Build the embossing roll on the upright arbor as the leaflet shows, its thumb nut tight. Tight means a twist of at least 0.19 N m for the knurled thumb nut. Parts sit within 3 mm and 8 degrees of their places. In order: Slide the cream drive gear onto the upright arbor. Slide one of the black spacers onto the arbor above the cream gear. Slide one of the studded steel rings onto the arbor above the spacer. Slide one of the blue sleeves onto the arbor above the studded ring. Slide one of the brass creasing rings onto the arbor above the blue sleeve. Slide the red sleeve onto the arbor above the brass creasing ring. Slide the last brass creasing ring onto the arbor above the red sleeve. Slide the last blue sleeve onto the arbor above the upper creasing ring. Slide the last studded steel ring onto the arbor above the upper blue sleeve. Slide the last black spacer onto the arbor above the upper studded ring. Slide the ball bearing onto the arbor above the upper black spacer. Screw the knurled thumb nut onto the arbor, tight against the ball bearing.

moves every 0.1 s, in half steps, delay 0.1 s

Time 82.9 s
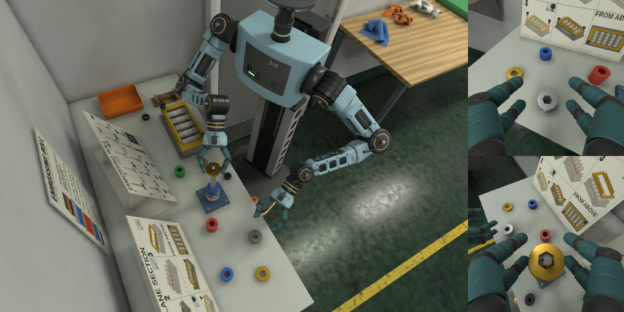C556 R498716382499570429400500501047t519468631i519531631m481533631r481468631e467716479 L548750349448556435422500563059t519538631i519462631m481463631r481537631e645707415

R500498502
Rm500474493
hold
R502496500m500473493r500524493
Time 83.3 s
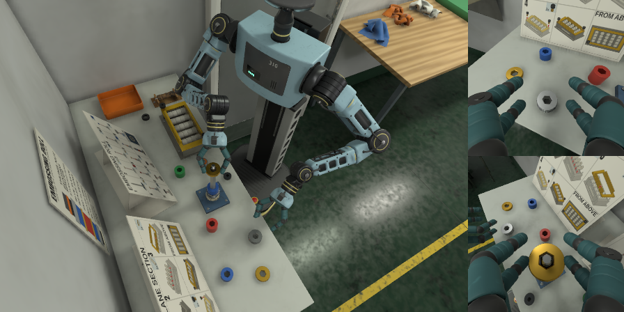C556 R498717382499571429400500501047t519468631i519531631m481533631r481468631e467716479 L548750349448556435422500563059t519538631i519462631m481463631r481537631e645707415

hold
hold
R504496499500496498500
R504496499500494498500m500472492
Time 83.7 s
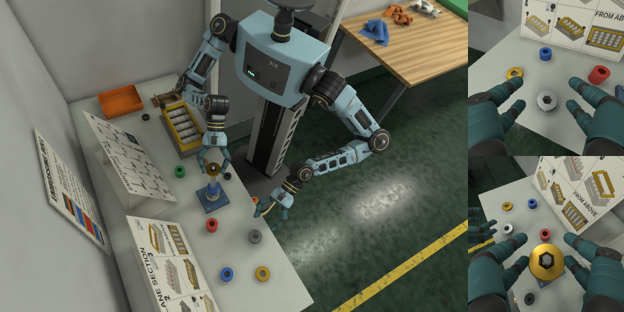C556 R498717382499571429400500501047t519468631i519531631m481533631r481468631e467716479 L548750349448556435422500563059t519538631i519462631m481463631r481537631e645707415

R504496499500490498500
R504496499498490500500m500471492
R506496499498490500500
R506496499500490498500
